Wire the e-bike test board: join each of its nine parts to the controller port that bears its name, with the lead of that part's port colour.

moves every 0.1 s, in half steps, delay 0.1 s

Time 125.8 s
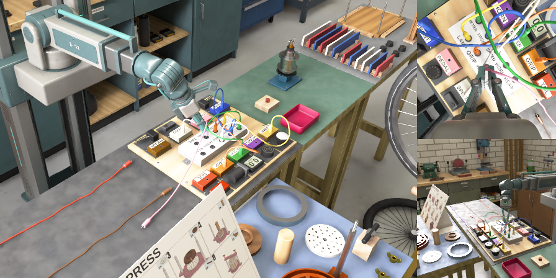C539 R508716535546587515532500405005e462668543

R502522501
R502524501
hold
R502516501499500502500
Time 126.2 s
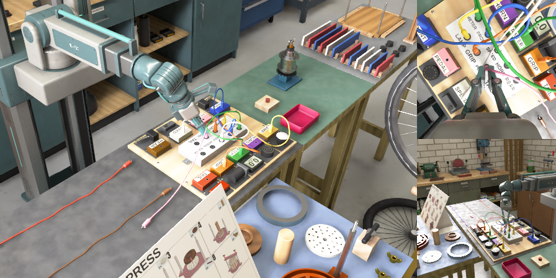C539 R508719535547587515532499405005e462670543

hold
hold
R502508501
R502500501
R502498501
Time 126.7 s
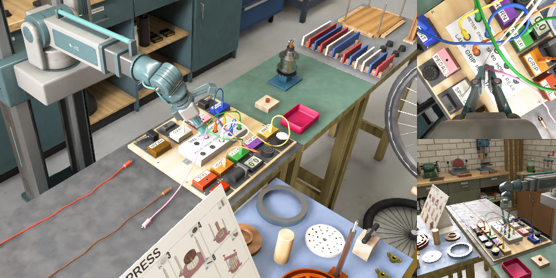C539 R508719535547587515532499405005e462670543

hold
hold
R500498500500500500514
hold
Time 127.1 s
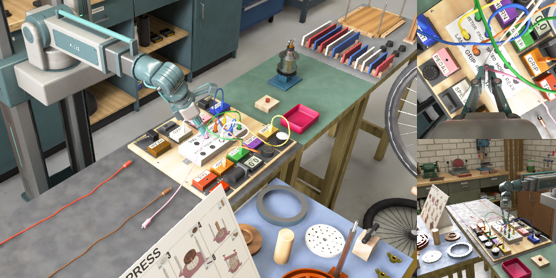C539 R508719535546588515532499405005e462670543

hold
hold
hold
hold
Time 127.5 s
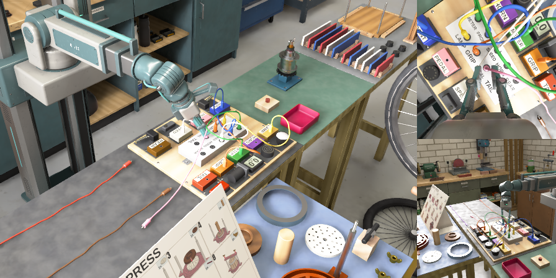C539 R508718535546587515532499405020e462670543

R498498499
R496490499
R491480497
R479460493
R468442489
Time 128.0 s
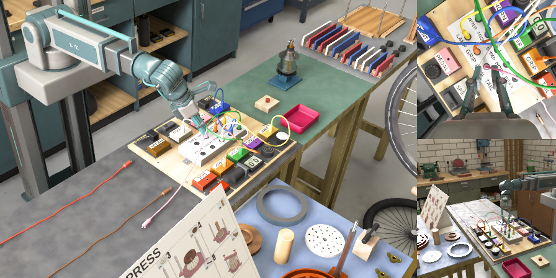C539 R507716535546587515532499405020e462668543

R456420488
R449402483
R444390477499498502500
R446386472497498503500
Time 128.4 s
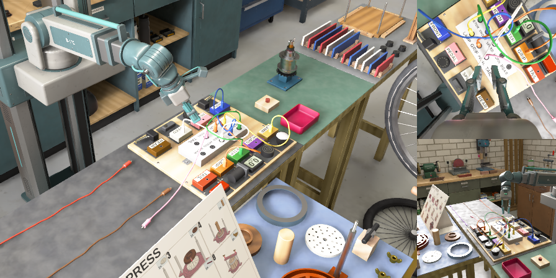C539 R499701532546587515532499405020e456658541

R459390457490494511500
R477396442483490520500
R499406420475484532500
R512420405468482540500
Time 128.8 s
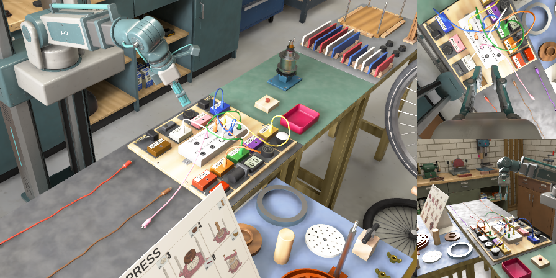C539 R492682524539592510536495407020e452640537

R517446398464478547500
R512476401461478548500
R498520405459478548500
R486554409459478548500
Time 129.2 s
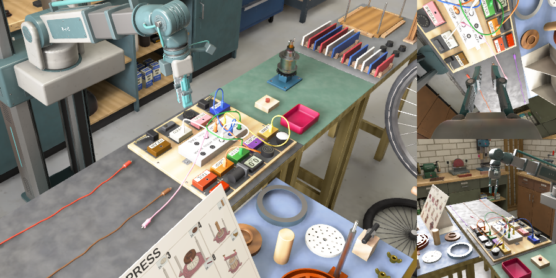C539 R494673507512599493550487414020e468626528

R476584414458478549500
R471598417458476549500
R468606418458476549500
R466608417458476549500
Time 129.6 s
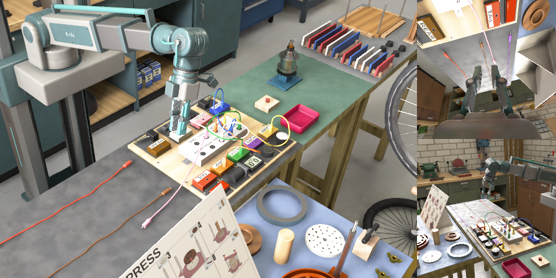C539 R490688492486594468565485426020e479638526

R466610419458478549500
R466612419459476548500
R464612419459476548500
R465610421462478546500
